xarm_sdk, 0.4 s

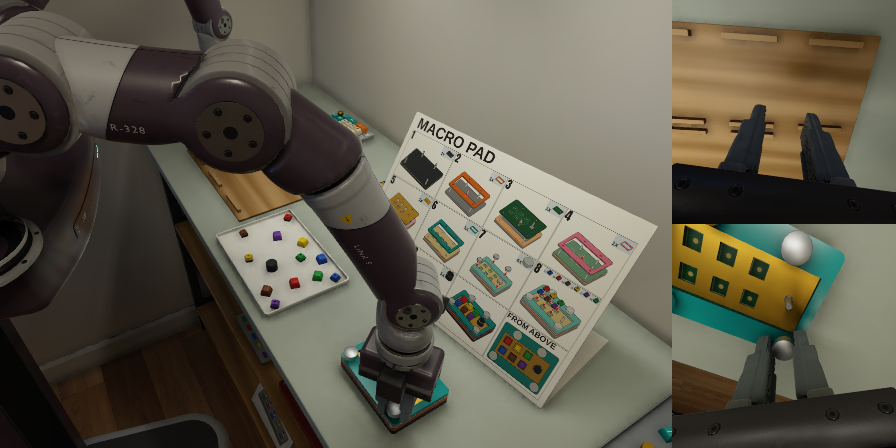R 499 -315 46, -1 1 -100, 76 -65 -1, 21. L 365 441 120, -1 -1 -100, -15 99 0, 36. Base. Camera 321 -674 683, 20 75 -63, 96 -27 -1
right.set_servo_cartesian([499.5, -314.6, 46.2, -179.4, 0.0, 49.4])
right.set_gripper_position(191)
left.set_servo_cartesian([365.4, 441.0, 119.9, -179.8, -0.4, -171.5])
left.set_gripper_position(324)
base.move(0.0, 0.0, 0.0)

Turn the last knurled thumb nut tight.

right.set_servo_cartesian([499.8, -315.2, 46.4, -180.1, 0.5, 2.4])
right.set_gripper_position(155)
left.set_servo_cartesian([365.4, 441.1, 119.8, -179.7, -0.4, -171.5])
base.move(-0.1, -0.1, 0.0)
